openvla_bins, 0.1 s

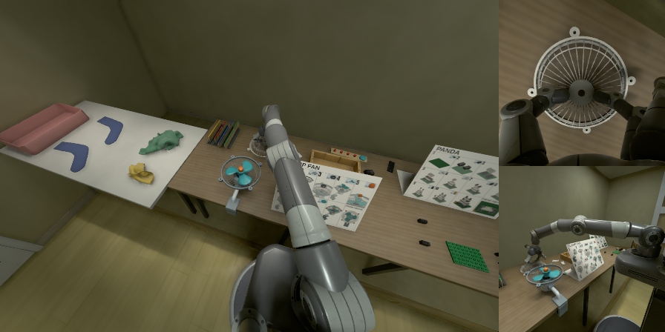R 108 -169 1133, -2 38 92, 100 -7 5, 37, tips 0 -32 158, 30 123 158, 0 28 160, -30 124 158. Base. Camera 851, 0 -61 -79

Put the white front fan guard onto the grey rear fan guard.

128 128 128 128 128 128 37 128 129 128 128 128 128 128 128 128 128 127 129 128 128 128
